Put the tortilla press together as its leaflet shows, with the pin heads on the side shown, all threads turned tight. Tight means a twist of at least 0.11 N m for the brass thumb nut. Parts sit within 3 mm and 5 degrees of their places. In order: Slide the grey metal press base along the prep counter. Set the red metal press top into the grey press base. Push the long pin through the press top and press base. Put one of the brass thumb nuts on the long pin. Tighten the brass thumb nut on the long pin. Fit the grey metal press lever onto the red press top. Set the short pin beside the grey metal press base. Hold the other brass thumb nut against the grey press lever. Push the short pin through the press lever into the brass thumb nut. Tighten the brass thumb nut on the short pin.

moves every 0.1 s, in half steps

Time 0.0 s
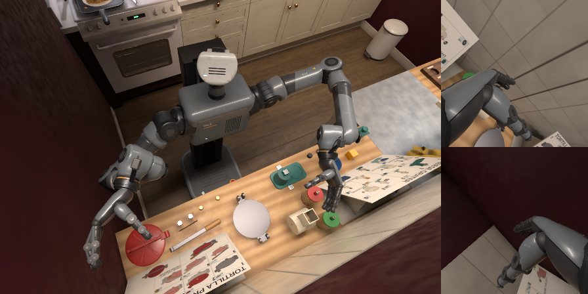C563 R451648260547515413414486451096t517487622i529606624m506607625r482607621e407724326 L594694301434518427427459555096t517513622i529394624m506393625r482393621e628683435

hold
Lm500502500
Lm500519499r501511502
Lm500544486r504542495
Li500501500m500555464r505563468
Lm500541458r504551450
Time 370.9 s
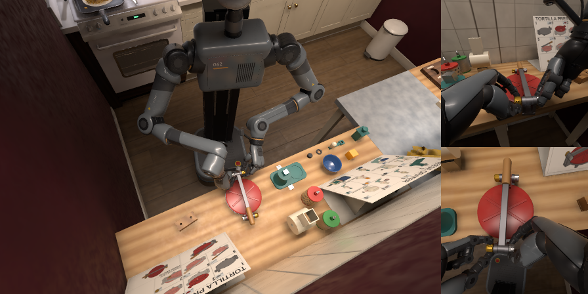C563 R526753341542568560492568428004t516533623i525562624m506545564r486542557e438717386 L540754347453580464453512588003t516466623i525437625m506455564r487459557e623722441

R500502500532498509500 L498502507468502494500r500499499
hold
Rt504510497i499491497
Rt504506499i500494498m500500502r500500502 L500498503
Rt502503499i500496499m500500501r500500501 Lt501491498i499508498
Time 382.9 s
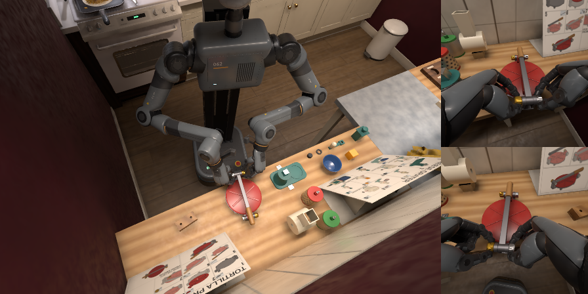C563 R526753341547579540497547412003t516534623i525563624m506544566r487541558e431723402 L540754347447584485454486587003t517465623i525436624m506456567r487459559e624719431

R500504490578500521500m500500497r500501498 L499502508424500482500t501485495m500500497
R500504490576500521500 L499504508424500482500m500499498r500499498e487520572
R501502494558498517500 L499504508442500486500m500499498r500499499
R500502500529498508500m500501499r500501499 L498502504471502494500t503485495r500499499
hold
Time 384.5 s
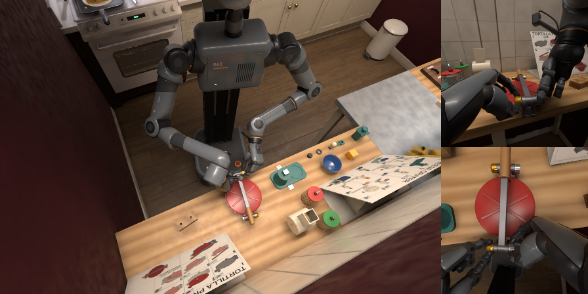C563 R526752341539561569490578438005t516533623i525565624m506544569r487541561e444719385 L540754348455575452454526585004t516466623i525435624m506455563r486457557e622723445

R497500510445500486500t500499500i500501500 L504494492555498514500t500501500i500499500e510486450
R497500512431500481500t500499500i500502500 L504496492569500516500t500500499i500497500e508486437
R497500510426500481500 L503498490575502517500t500500499i500498500e500488430
R498500511424500479500 L501498492579500519500i500501500e494486422
R498500511420500477500i500499500 L501500492582500519500t501499500
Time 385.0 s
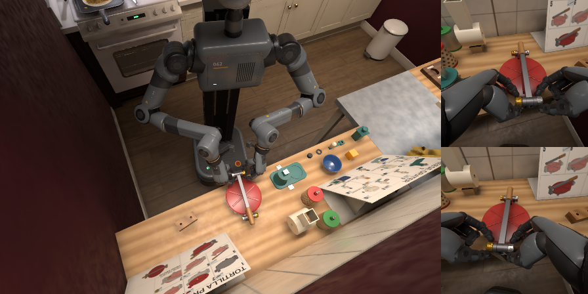C563 R525753342551584521499525403007t516531623i525567624m506544569r487541561e429723405 L541754347442581506455462581008t515469623i525434624m506455563r486457557e623720429

R498502511416500475500i500497500 L503502490584500519500i500503500
R500502513415500476500i500497500 L503502490583500521500
R500502513422500479500 L501502492576500518500t500499500
R500506513450500487500i500499500 L502502496548502511500
R502506509 L500500500518502504500
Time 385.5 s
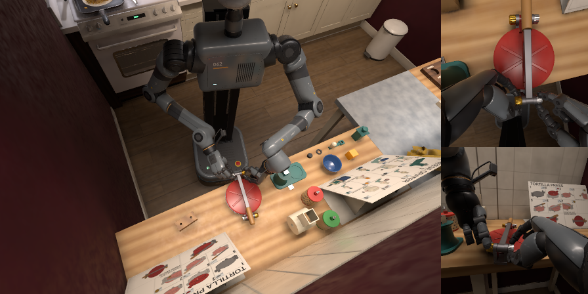C563 R525753343563573473499466406007t516531623i525565624m506544569r487541561e431729441 L541753347432555548464418544007t516468623i525435624m506455563r486457557e615717411

R502504503496500498500 Li500503500
Li500503499
Ri500498499 Li500504499
Ri500501500m500500506r500499506 Lt501499500i500501500m500501511r500502510
Rt500504500 Lt501497500i500498500m500501512
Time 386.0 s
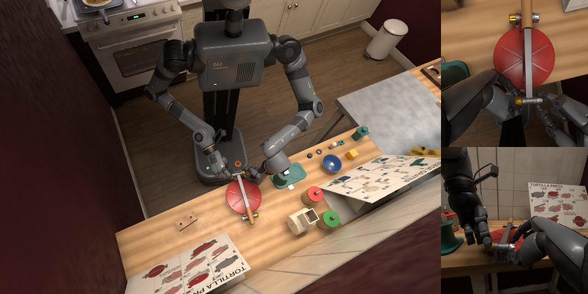C563 R526753343564572473499465406007t516532623i525566624m506543572r487540564e432730443 L541753347432555548464417544005t516467623i525435625m506457569r487459562e615717410

Ri500502500
Ri500501500 Lt500497500i500499500
Rt501501500i500497500 Lt501500500i500502500
Rt501506498i499491498m500500498r500500498 Lt501495498i499508498m500500498r500500499
Rt502512496i499486496m500500497r500500497 Lt501489496i499514496m500500497r500500497
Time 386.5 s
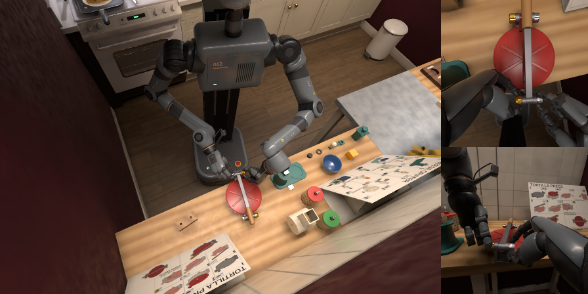C563 R526753343564572473499465406004t517534623i525565624m506544574r487540566e432730443 L541753347432555548464418544003t517465623i525435624m506456574r487459566e615717410

R500498500t502514495i499486496m500500497r500500497 Lt501487496i499514496m500500497
R500498500503500500500t502515495m500500497r500500497 L500500500497500500500t502487496m500500497r500500497
R501496494528500507500t502514495m500500497r500500497 L500498503472500493500m500500497r500500497
R502494489558500514500m500500497r500500497 L500496507442500486500i499513496m500500497
R500496487577500520500m500500497r500500497 L499496508424500482500m500500497r500500497
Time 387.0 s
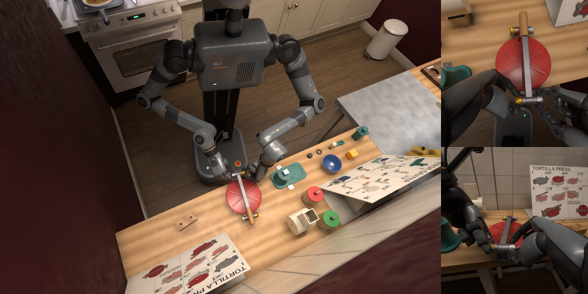C563 R526753342559580493500492400003t515534623i525563624m506544569r487540561e426727428 L540753347437571530459436565002t516465623i525436624m506456569r487459561e618717416

R502500489584500525500e508478354 L499498508417500479500e541500572
R503500490584498525500m500500497r500501497e537484373 L500498510417500479500m500500497r500499497
R503502490582498523500e551484385 L500500510421500481500
R500502490578498521500t503516495m500500497r500501498 L499502508424500482500m500500497r500499498
R500504490576498521500 L499502508425500483500e491524579
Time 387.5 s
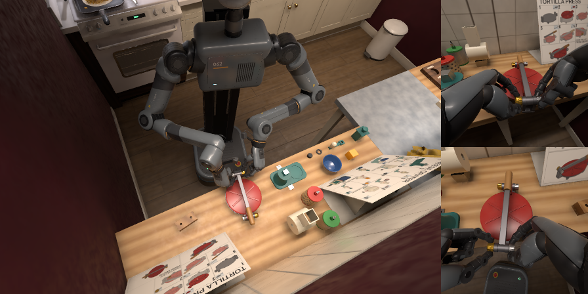C563 R526753341544572553494561421003t516534623i525563624m506544565r487541557e435722396 L540754347451582471453503588003t516466623i525437624m506456565r487458557e624720436

R500504490573498521500 L499502508425500483500
R501502494552498516500m500501499r500501499 L498504507448502487500t503485495i499511496m500499499r500499499
R500502500523498508500 L498502504476502495500
R498502504507500502500 L500500503
Rt503510497i499495498m500500501r500500501
